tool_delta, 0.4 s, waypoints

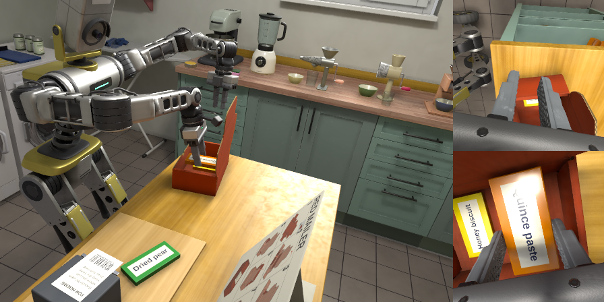R -31 554 983, 23 97 -5, -18 0 -98, 54. L 18 467 1258, -4 99 -14, 86 -4 -52, 24. Base. Camera 648, 5 47 88, 99 -10 0

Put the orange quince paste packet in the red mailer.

R487501556500500499498 L500500500 B500500500
